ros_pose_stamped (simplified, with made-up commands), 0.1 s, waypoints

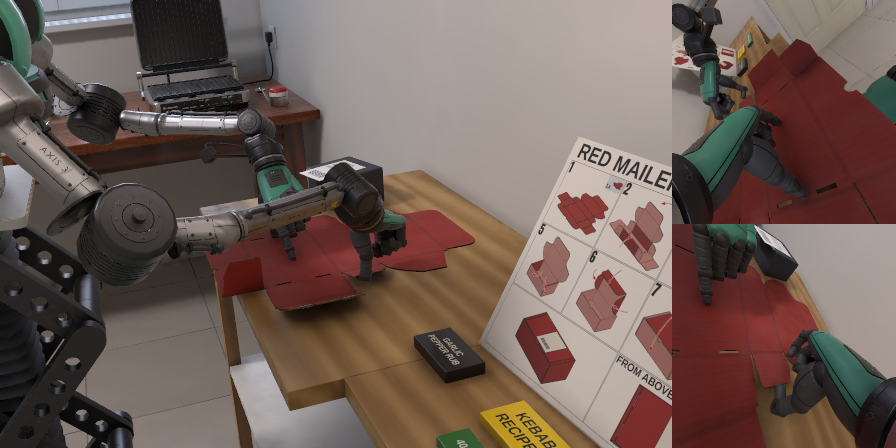R 561 -108 17, 8 10 -99, 58 80 12, 30, tips 15 16 107, 16 78 107, 6 44 74, -10 40 66, -22 39 60. L 454 74 13, 7 -1 -100, -5 100 -2, 72, tips 13 14 122, 15 -102 125, 6 -43 73, -10 -41 65, -21 -39 59. Base. Camera 200 -1184 543, 25 90 -36, 95 -30 -8
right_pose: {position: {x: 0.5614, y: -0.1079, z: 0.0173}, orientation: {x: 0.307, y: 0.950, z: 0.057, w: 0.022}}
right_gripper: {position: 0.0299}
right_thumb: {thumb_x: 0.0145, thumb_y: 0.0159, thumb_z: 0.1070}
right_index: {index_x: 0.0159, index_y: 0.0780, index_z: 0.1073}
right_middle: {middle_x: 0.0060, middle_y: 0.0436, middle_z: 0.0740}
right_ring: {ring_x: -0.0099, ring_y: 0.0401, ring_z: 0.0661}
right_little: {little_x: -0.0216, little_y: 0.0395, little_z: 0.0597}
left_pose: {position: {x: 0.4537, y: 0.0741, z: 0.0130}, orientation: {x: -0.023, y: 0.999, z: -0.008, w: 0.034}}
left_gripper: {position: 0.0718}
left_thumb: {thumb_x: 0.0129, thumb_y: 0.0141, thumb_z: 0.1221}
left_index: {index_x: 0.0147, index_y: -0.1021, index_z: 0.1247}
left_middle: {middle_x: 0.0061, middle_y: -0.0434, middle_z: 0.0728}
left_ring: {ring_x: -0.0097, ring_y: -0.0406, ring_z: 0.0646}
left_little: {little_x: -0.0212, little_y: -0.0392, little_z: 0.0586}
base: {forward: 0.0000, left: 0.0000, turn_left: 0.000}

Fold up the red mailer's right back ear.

right_pose: {position: {x: 0.5618, y: -0.0986, z: 0.0259}, orientation: {x: 0.308, y: 0.949, z: 0.059, w: 0.020}}
right_gripper: {position: 0.0288}
right_thumb: {thumb_x: 0.0191, thumb_y: 0.0173, thumb_z: 0.1056}
right_index: {index_x: 0.0157, index_y: 0.0781, index_z: 0.1074}
right_middle: {middle_x: 0.0060, middle_y: 0.0436, middle_z: 0.0741}
right_ring: {ring_x: -0.0099, ring_y: 0.0402, ring_z: 0.0662}
right_little: {little_x: -0.0214, little_y: 0.0395, little_z: 0.0598}
left_pose: {position: {x: 0.4520, y: 0.0742, z: 0.0052}, orientation: {x: -0.022, y: 0.999, z: -0.003, w: 0.030}}
left_gripper: {position: 0.0561}
left_thumb: {thumb_x: 0.0148, thumb_y: 0.0092, thumb_z: 0.1238}
left_index: {index_x: 0.0155, index_y: -0.1024, index_z: 0.1247}
left_middle: {middle_x: 0.0061, middle_y: -0.0434, middle_z: 0.0729}
left_ring: {ring_x: -0.0098, ring_y: -0.0408, ring_z: 0.0639}
left_little: {little_x: -0.0206, little_y: -0.0392, little_z: 0.0579}
base: {forward: 0.0000, left: 0.0005, turn_left: 0.000}
